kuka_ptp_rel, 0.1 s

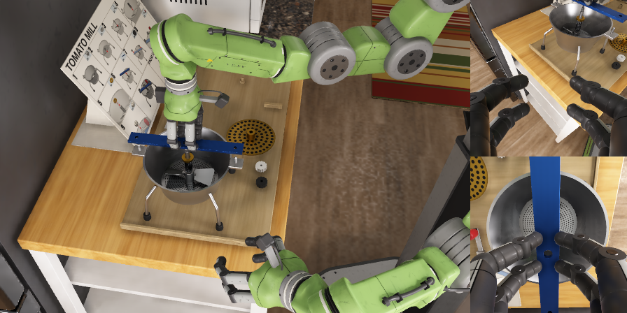R joints -6 16 69 29 64 -152 -1, 589 -143 208, -1 0 -100, 33 94 0, 12, tips 19 -14 145, 18 14 146, -18 14 146, -18 -16 146. L joints 23 -13 57 77 103 -129 73, 535 168 221, 38 -72 -58, -88 -47 0, 44, tips 18 30 146, 18 -30 146, -18 -30 146, -18 30 146. Torso joints 833. Base. Camera 629 595 1003, -12 -64 -76, -98 19 0

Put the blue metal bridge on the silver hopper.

R: PTP_REL {A1 -0.02, A2 -0.15, A3 -0.60, A4 0.50, A5 -0.52, A6 0.61, A7 -0.50}
R: GRIP(0.0)
L: PTP_REL {A1 0.02, A2 0.06, A3 -0.04, A4 -0.07, A5 0.00, A6 0.01, A7 -0.04}
L: GRIP(44.5)
